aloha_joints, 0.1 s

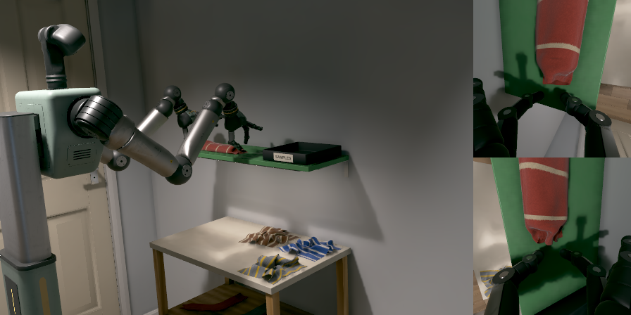R joints 47 -2 -8 92 23 -113 -14, 707 -167 406, 44 14 -89, 90 3 44, 24, tips 0 -22 145, 23 102 129, 0 20 147, -23 100 131. L joints 47 -6 -11 90 18 -112 -4, 708 111 402, 43 -14 -89, -90 0 -43, 24, tips 0 22 145, 23 -103 129, 0 -20 147, -23 -103 129. Torso joints 847. Base. Camera -607 -1594 701, 66 73 -18, 74 -67 -6
[0.826, -0.105, -0.199, 1.574, 0.316, -1.948, -0.071, 0.19, 0.000, 0.022, 0.145, 0.023, -0.103, 0.129, 0.000, -0.020, 0.147, -0.023, -0.103, 0.129, 0.823, -0.035, -0.141, 1.606, 0.395, -1.979, -0.251, 0.19, 0.000, -0.022, 0.145, 0.023, 0.102, 0.129, 0.000, 0.020, 0.147, -0.023, 0.100, 0.131, 0.847, 0.000, 0.000, 0.000]

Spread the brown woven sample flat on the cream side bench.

[0.809, -0.091, -0.197, 1.626, 0.315, -1.933, -0.075, 0.19, 0.000, 0.022, 0.145, 0.023, -0.102, 0.130, 0.000, -0.021, 0.147, -0.023, -0.102, 0.129, 0.806, -0.028, -0.128, 1.658, 0.394, -1.964, -0.266, 0.19, 0.000, -0.022, 0.145, 0.023, 0.102, 0.130, 0.000, 0.020, 0.147, -0.023, 0.103, 0.128, 0.847, 0.000, 0.000, 0.000]
